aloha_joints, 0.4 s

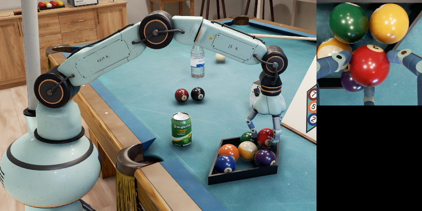R joints 33 50 56 5 67 10, 539 -359 81, 1 0 -100, 71 -71 1, 57, tips 0 -37 146, 32 18 146, -31 18 146. Torso joints 269. Base. Camera -173 -1098 664, 37 83 -42, 90 -43 -6
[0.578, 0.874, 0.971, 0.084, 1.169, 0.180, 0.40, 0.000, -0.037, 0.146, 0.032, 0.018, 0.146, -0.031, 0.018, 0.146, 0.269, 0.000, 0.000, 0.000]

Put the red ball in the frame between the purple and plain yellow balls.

[0.575, 0.899, 0.985, 0.086, 1.129, 0.178, 0.30, 0.000, -0.018, 0.141, 0.009, 0.004, 0.137, -0.008, 0.004, 0.137, 0.269, 0.000, 0.000, 0.000]
